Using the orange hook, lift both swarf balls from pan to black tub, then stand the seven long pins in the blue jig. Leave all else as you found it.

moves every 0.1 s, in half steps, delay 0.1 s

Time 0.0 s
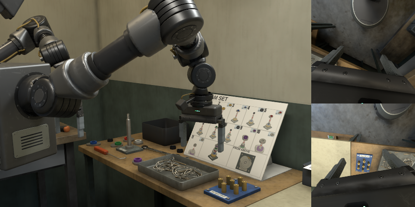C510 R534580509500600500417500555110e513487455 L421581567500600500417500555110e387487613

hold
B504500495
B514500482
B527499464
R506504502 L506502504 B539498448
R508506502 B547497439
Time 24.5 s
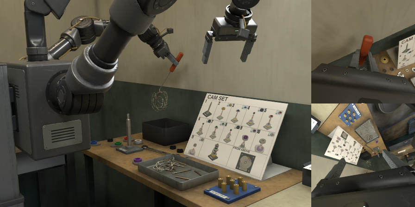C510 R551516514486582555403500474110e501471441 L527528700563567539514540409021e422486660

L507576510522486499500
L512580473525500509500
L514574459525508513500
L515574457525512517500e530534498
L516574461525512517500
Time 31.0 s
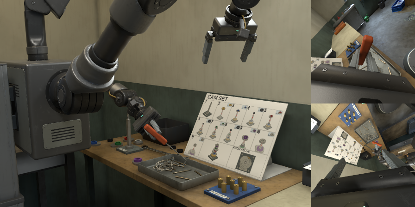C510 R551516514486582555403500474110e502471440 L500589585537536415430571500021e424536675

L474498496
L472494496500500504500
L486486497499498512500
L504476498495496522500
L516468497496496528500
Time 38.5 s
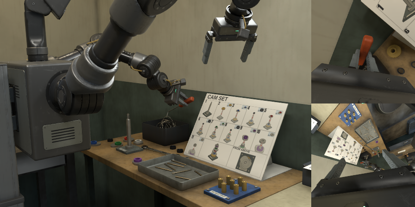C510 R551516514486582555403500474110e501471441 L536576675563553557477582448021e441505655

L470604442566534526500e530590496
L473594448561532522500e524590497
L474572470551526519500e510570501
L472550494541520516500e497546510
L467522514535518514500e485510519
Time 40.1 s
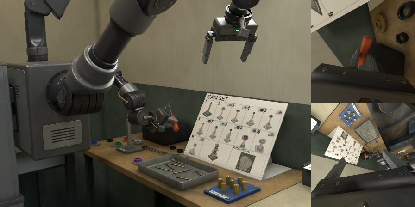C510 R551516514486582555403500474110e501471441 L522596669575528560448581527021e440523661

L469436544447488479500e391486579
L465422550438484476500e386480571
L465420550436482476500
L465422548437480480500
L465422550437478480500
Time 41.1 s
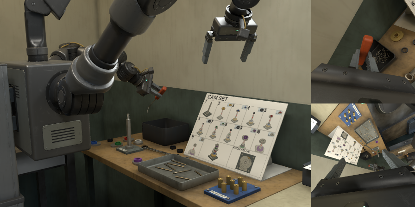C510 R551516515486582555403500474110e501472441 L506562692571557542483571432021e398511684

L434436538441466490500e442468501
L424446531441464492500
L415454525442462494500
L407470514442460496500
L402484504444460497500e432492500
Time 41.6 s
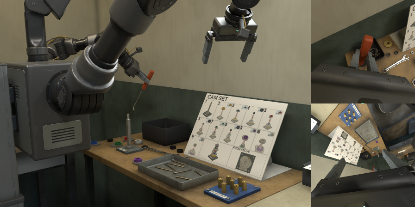C510 R551516514486582555403500474110e501472441 L489548701566569530512529405021e383505685

L399504492444458499500e432500500
L401516480446458501500e434508500
L406534468446456503500
L416548461448456505500
L427560454448454507500e454522501
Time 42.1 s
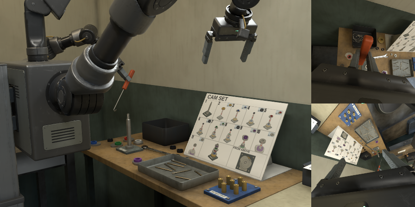C510 R551516514486582555403500474110e501472441 L465548698558580516546484413021e366507685

L435568448450452509500e458516499
L444574441451450511500e468514498
L452578437453450513500
L458580436453450515500
L462580438455450515500
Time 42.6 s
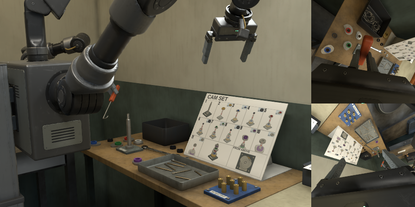C510 R551516514486582555403500474110e501472441 L449565686547588503578460452021e356512685

L466582438457448517500
L468580438459448518500
L468582438459446520500
L468582440461446522500
L471584444463446524500
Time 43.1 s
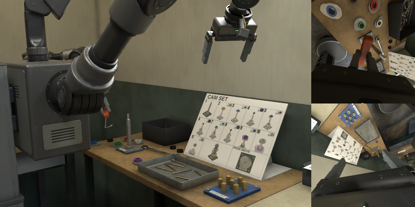C510 R551516514486582555403500474110e501471441 L440585671536593489593465505021e355520687

L473586448466446526500
L478592459468446528500
L484594473472450528500
L491592487479466519500
L496586494490482509500
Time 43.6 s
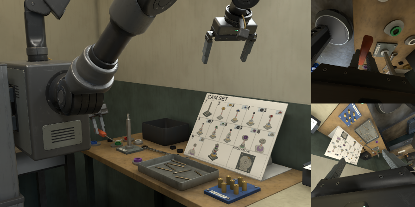C510 R551516514486582555403500474110e501471441 L434607659522594475585494553021e360529689

L498572498
L500554500500498500500
L500540500e510512503
L500530500
L500518500
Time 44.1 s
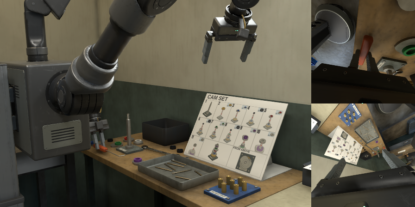C510 R551516514486582555403500474110e501472441 L434623659520594472580500560021e363536689

hold
hold
hold
L498500500500500500510
L500500500500500500508
hold
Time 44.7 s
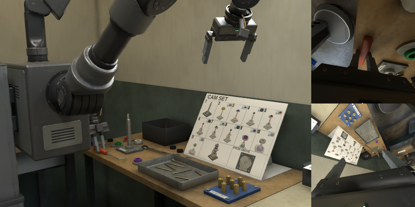C510 R551516514486582555403500474110e501472441 L434626659520594473580500560021e364537689

L500500500
L500492500
L500480500
L500458500
L500436500
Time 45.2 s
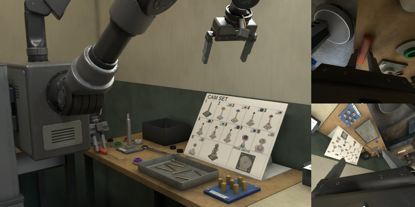C510 R551516514486582555403500474110e501472441 L434624659520594473580500560029e363536689

L500414500500498500500
L500400500500496500500
L500388500500494500500
L500382500500494500500e486444493
L500380500498492500500
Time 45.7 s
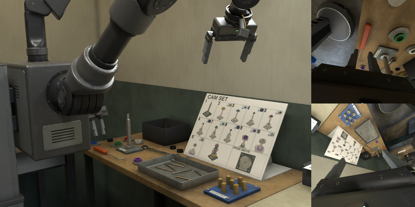C510 R551516514486582555403500474110e501472441 L434603659522594473579499562029e359528688

L502378500498492502500
L500388498500492502500e495438488
L502402498500494502500e495432486
L500424500500496500500e493436482
L500448500e495454486
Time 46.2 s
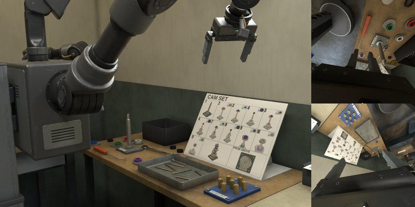C510 R551516514486582555403500474110e501471441 L434573659523594475574500567029e356510685

L500472500
hold
hold
hold
L500500500
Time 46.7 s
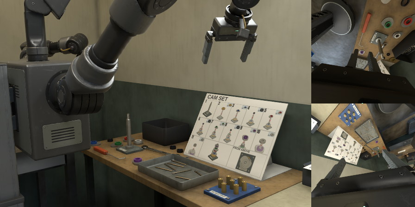C510 R551516514486582555403500474110e501471441 L434568659523594475574500567029e356507684

B500500499
B500500493
B500500481
R500500498 B500500467
L504498498 B500500454
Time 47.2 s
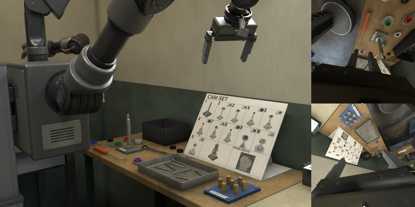C510 R550516511487582555403500476110e499471438 L436568658523594474575500566029e359507685

R502502494 B500500444
B500500435
R500500496 L500500498 B500500428
B500500423
L500500498 B500500423
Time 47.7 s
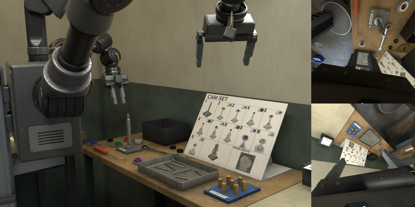C510 R542516479499582557400500498110e477472419 L463568647517594470588500548029e393507690

B500500424
B501500428
B501500435
B500500443
B500500454
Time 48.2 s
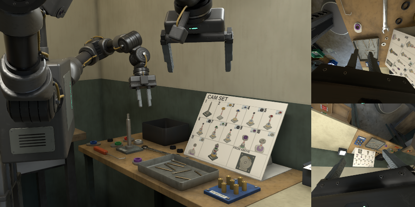C510 R523516442514582555403500524110e444472402 L491568625508594467597500523029e435507685

R498498502 L498500502 B500500468
R500498504 L498500504 B500500482
hold
R502500506 L498500504
hold
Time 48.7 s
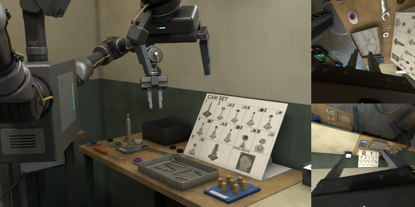C510 R513516430520582554406500534110e430472398 L500568615505594466599500513029e451507680

L498500500500498500500
hold
hold
hold
hold
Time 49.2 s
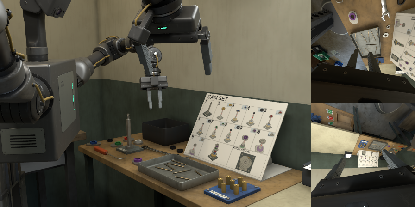C510 R513516430520582554406500534110e430472398 L500568615505594466599500514029e450507681

L510508491498498500485
L523516479498496498500
L544532457496494498500
L561546442494490498500
L576556429490488497500
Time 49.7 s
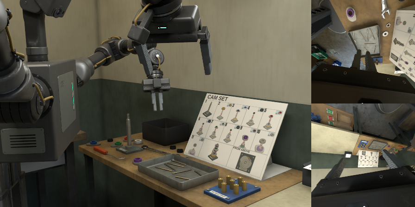C510 R513516430520582553406500534110e430472398 L504571611507593465599499516014e455508679

L584560425490486497500
L585562421488486495500
L585562419488486495500e579530447
L583562421488486495500
L582564423490486497500
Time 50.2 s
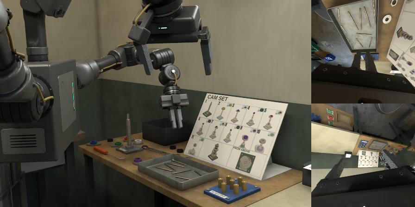C510 R513516430520582553406500534110e430472398 L523586593512590458596499526014e474514668

L572578434488486497500
L557590446488488497500
L534594470490490497500
L513582489494492496500e511552491
L502562500e504536502
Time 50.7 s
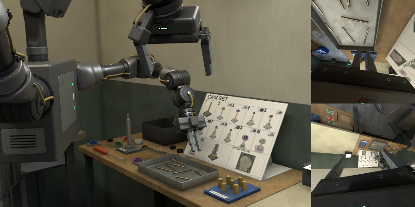C510 R513516430520582554406500534110e430472398 L538605578518586452593501536014e487528657

L498542502
L500520500
L500508500
hold
hold
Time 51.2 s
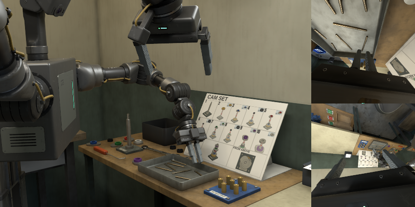C510 R513516430520582554406500534110e430471397 L539615578520585451593500538014e488534657

hold
L500510502
L500524502500502500500
L500538502
L500542502500502500500
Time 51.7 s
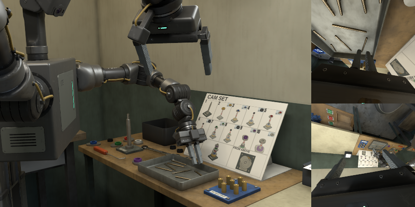C510 R513516430520582554406500534110e430471397 L539617578520585451593500538014e488535657

L500538504
L500526502500500500486
L500514500
L500504500
hold
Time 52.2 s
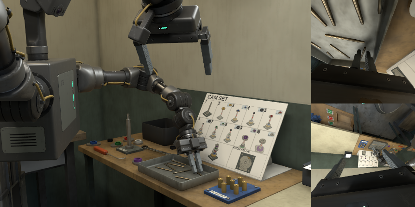C510 R513516430520582553406500534110e430471397 L539625578519585451593500537010e488540656

hold
hold
L500498500
L500486500
L500468500500502498500
L500440500502504496500
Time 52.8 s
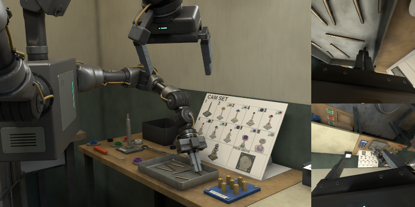C510 R513516430520582554406500534110e430471397 L539623578519585451593500537005e488539656

L502420498505508490500e494446508
L510410491514526469500e498434500
L517416481525544450500
L532432458534554438500
L544454437540556435500
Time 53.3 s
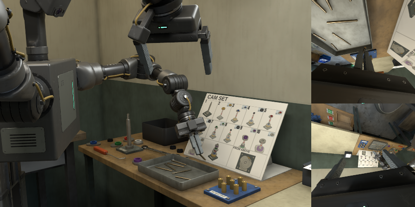C510 R513516430520582553406500534110e430471398 L541604576530584455595474515005e487527657

L554464427544556437500
L555470423548556439500e549460411
L554472425553552443500
L551472423557552444500
L551468423563550446500
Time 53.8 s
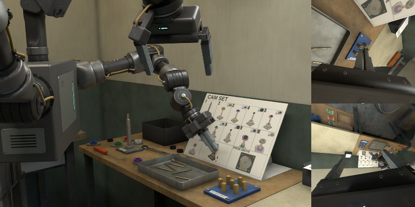C510 R513516430520582553406500534110e430472398 L553596558554577467564437456005e498518638

L551470423565548448500
L552472425567544452500e524460360
L552474427571542456500
L548490433574538457500
L539512444574534461500e506516369
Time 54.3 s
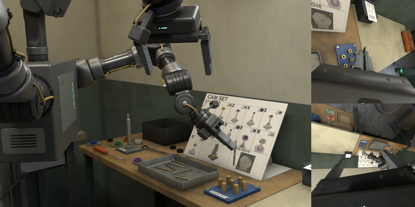C510 R513516430520582553406500534110e430471398 L566589539574564482512461409005e504508606

L526540466562528470500e511550409
L513554487547518479500e511568457
L504554502525510488500e511560483
L498540504e508540494
L498522504502500498500
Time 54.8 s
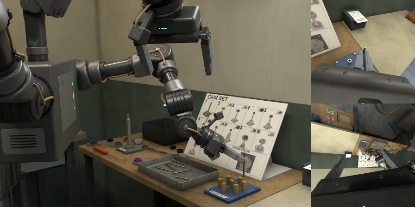C510 R513516430520582553406500534110e430471398 L571599533584553492490500400005e506518587

hold
hold
hold
hold
hold
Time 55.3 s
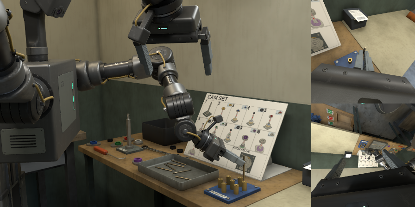C510 R513516430520582554406500534110e430472398 L570601533585553492490500400005e507521586

L502502500
L504504500
L502508500
L502510500
L500512500e502516506
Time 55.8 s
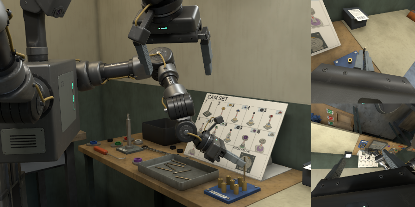C510 R513516430520582554406500534110e430472398 L571602533584553492490500400005e507521586

L500512500e502518508
L500512502e503518510
L500514500e502518506
L500512500e500514506
L498512500e502514502
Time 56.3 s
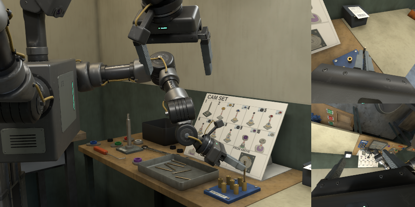C510 R513516430520582554406500534110e430471398 L571605533584553492490500400005e507525588

L498512502e502512502
L500514502
L500512500
L500512500500500500510
hold
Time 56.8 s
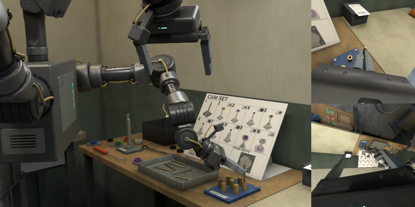C510 R513516430520582554406500534110e430472398 L571608533584553492490500400005e508528588

hold
hold
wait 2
L492488500
L484470501
L476440501
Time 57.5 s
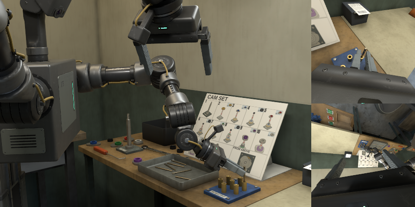C510 R513516430520582554406500534110e430472398 L570608533584553492490500400015e508529588

L474418508498498502500
L478408531497492510500e492428529
L484416563497484518500
L482450597495478522500
L475488624495476522500
